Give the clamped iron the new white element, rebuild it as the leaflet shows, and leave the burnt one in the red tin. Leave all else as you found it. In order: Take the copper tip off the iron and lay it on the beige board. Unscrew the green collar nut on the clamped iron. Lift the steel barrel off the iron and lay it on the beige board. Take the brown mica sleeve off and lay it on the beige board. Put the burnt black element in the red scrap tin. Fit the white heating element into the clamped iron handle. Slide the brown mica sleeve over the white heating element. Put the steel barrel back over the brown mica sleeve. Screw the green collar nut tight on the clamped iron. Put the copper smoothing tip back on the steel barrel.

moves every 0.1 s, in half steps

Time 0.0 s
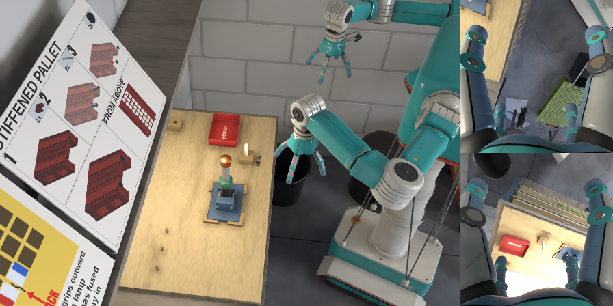C548 R582764576500600500452500412126t500427623i572500623m500572623r428500623e629737624 L551773476501600500548500588126t500573623i573500623m500427623r427500623e598729423

R501498498 L501498498
B504500500
R503496499 B515500500
B529500500
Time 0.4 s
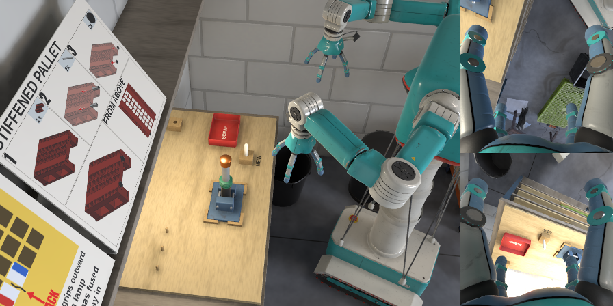C548 R579763578500600500452500412126t500427623i572500623m500572623r428500623e626737626 L547773478501600500548500588126t500573623i573500623m500427623r427500623e595729424

B541500500
B550500500
B555500499
L503496499 B557500499
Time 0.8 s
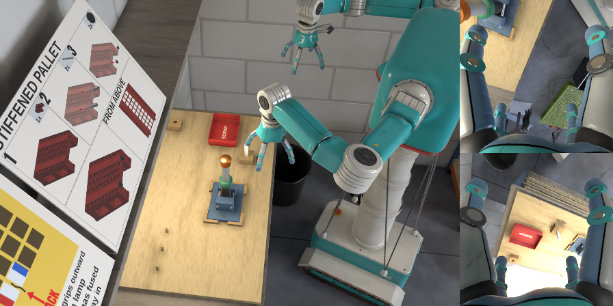C548 R558764589501600500452500412126t500427623i572500623m500572623r428500623e608737636 L527774489501600500548500588126t500573623i573500623m500427623r427500623e577729434

B555500499
B549500499
B539500499
L507494497 B526500499
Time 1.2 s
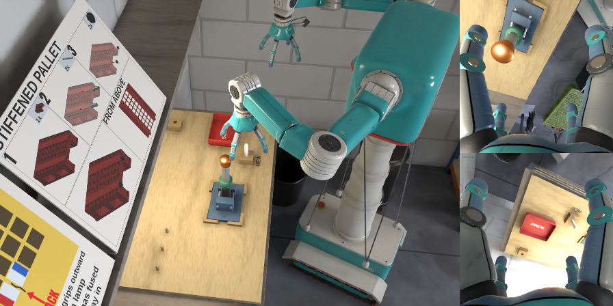C548 R541764599501600500452500412126t500427623i572500623m500572623r428500623e589737646 L509774499501600499548500588126t500573623i573500623m500427623r427500623e559729444

hold
hold
hold
hold
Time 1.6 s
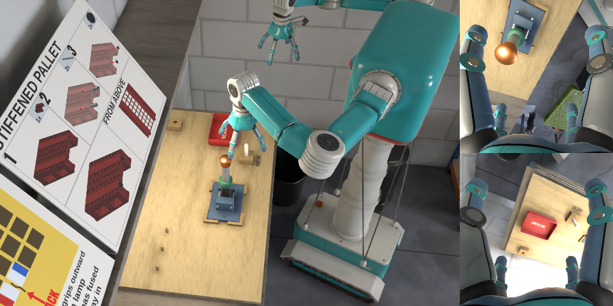C548 R541764599500600500452500412126t500427623i572500623m500572623r428500623e587737647 L509773499501600500548500588126t500573623i573500623m500427623r427500623e556729446

hold
R513496516e505498525 L486500496500492500500t500495500i495500500m500505500r505500500 B500500500
R531494533e512490554 L471502490500480500500t500491500i491500500m500509500r509500500
R544496558e523482582 L450508489500466500500t500488500i488500500m500512500r512500500
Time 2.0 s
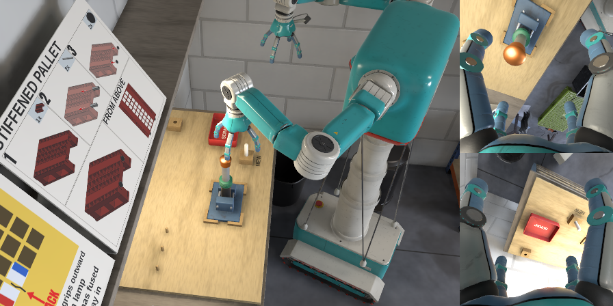C548 R544764604500600500452500412126t500427623i572500623m500572623r428500623e588736653 L503774498501600500538500592118t500566623i566500624m500434624r434500624e554731447

R552498573e535474600 L441518487499456502500t500490500i489500500m500511500r511500500e482522510
R561498579e547464603 L457528489499462502500t500493500i489500500m500511500r511500500e480530513
R560494576e553458595 L477526492501474503500t500494500i489500500m500511500r511500500e489532509
R550494559e549460571 L492516494t500495500i489500500m500511500r511500500e494516501
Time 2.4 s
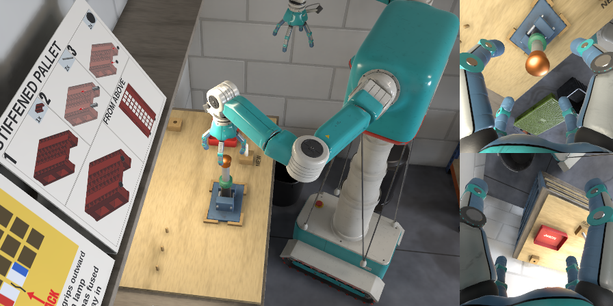C548 R556764621500600500452500412126t500427623i572500623m500572623r428500623e598729675 L495781496500600500514500599094t500556624i552500623m500448623r448500623e549738449

R535496542e537466546 L499502497500496500500t500494500i489500500m500511500r511500500
R519496522 Lt500493500i489500500m500511500r511500500
L500496500t500492500i488500500m500512500r512500500
Lt500492500i495500500m500505500r505500500
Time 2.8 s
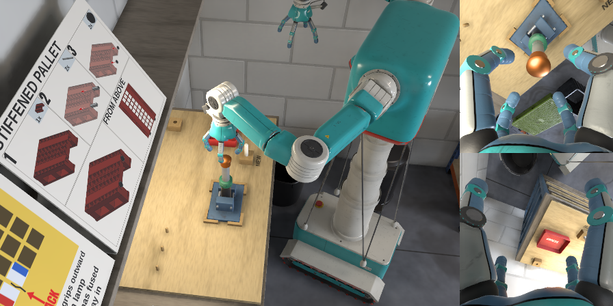C548 R560764625500600500452500412126t500427623i572500623m500572623r428500623e603725681 L495781495500600500514500599073t500547624i540500624m500460624r460500624e549738450

Lt500492500i495500500m500505500r505500500
Lt500490500
Lt500493499i486500497m500514497r514500497
L503496499t500497500i498500500m500502500r502500500
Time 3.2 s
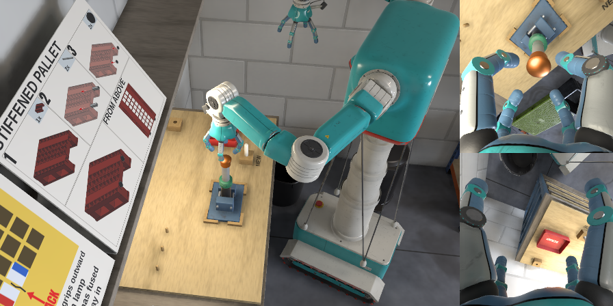C548 R560764625500600500452500412126t500427623i572500623m500572623r428500623e603725681 L495781495500600500514500599055t500537623i532500622m500468622r468500622e549738450

R501494498 L504494498t500498500i501500500m500499500r499500500
hold
R503494499
hold
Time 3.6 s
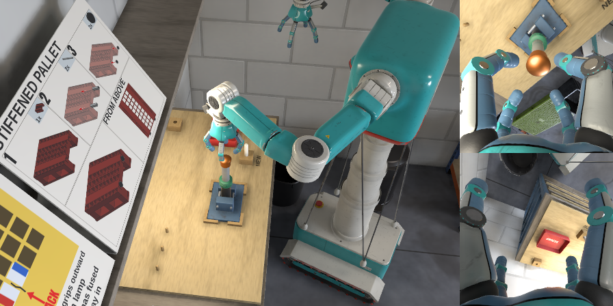C548 R560763625500600500452500412126t500427623i572500623m500572623r428500623e603724681 L495780495500600500514500599057t500536623i535500623m500465623r465500623e549738449

hold
L504510498
L507526497
L507538497
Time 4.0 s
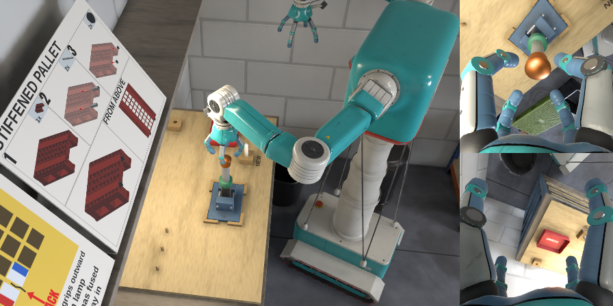C548 R560763625500600500452500412126t500427623i572500623m500572623r428500623e603724681 L496785495501600500514500599058t500536623i535500623m500465623r465500623e550738449

L506546499
L503542499
L500532500501500503500
L501516498
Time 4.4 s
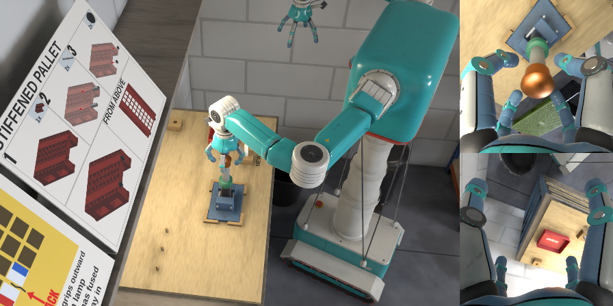C548 R560763625500600500452500412126t500427623i572500623m500572623r428500623e603724681 L496793495500600500514500599058t500536623i535500623m500465623r465500623e551742448

L503502499
hold
hold
Lt500495500i496500500m500504500r504500500
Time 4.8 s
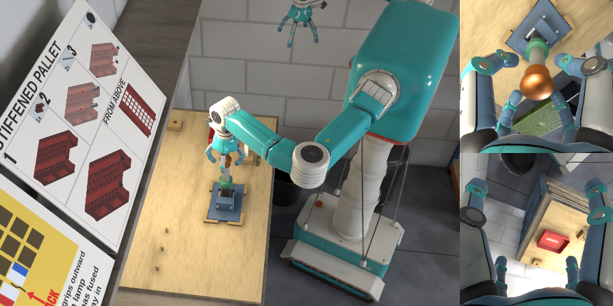C548 R560763625500600500452500412126t500427623i572500623m500572623r428500623e603724681 L496794495500600500514500599057t500536623i535500623m500465623r465500623e551742448

Lt500488500i488500500m500512500r512500500
Lt500487500i488500500m500512500r512500500
Lt500487500i488500500m500512500r512500500
Lt500489500i488500500m500512500r512500500
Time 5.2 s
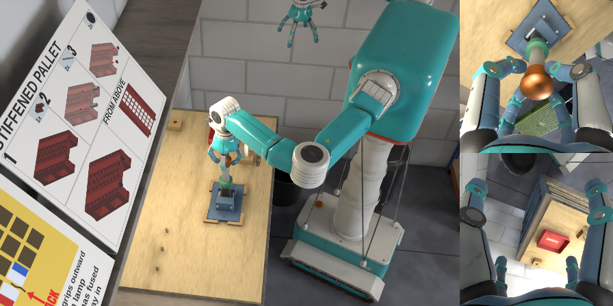C548 R560763625500600500452500412126t500427623i572500623m500572623r428500623e603724681 L496794495500600500514500599031t500521624i523500623m500477623r477500623e551742448

Lt500496498i494500498m500506498r506500498
Lt500487492i482500490m500520489r519500490
Lt500476483i468500477m500534475r533500476
Lt500471478i463500469m500539467r539500467
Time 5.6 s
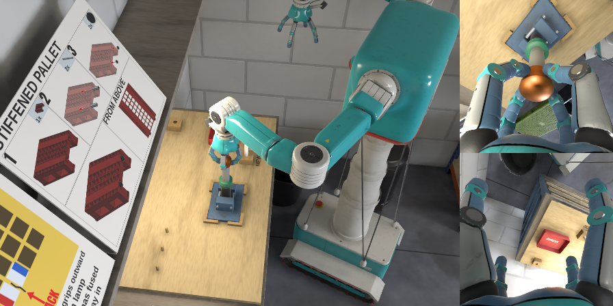C548 R560763625500600500452500412126t500427623i572500623m500572623r428500623e603724681 L496794495500600500514500599026t500519622i518500621m500480622r480500622e551742448

L500488500t500472480i465500472m500538469r538500469
L501482498
L503470499i466500473r539500468
L503458499
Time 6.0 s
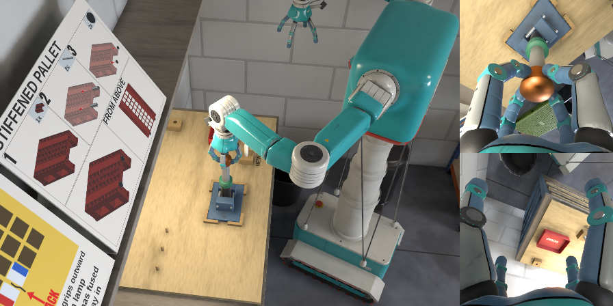C548 R560763625501600500452500412126t500427623i572500623m500572623r428500623e603724681 L496791495500600500514500599025t500518622i517500621m500480622r479500622e551741448

L503448499
L503456499
L501474498
hold
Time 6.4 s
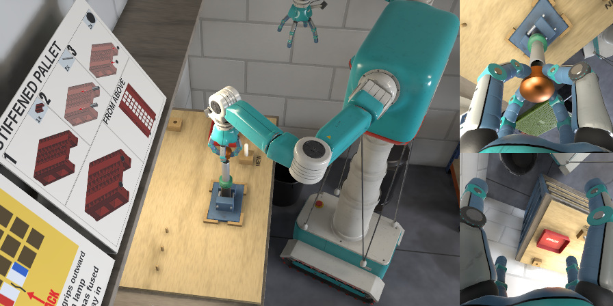C548 R560763625500600500452500412126t500427623i572500623m500572623r428500623e603724681 L496784495499600500514500599025t500518622i517500621m500480622r479500622e551737448

hold
Lt500473481i467500474m499538469
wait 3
Li467500475m499538470
L501498498m499538469r539500467
Lm499538469
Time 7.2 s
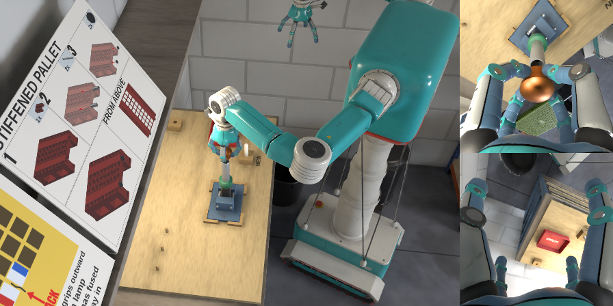C548 R560763625500600500452500412126t500427623i572500623m500572623r428500623e603724681 L496784495499600500514500599025t500518622i517500621m500480622r479500622e551738448

Lm498538469
Lm498538469
L501488503m498538469
L497474508m498538469
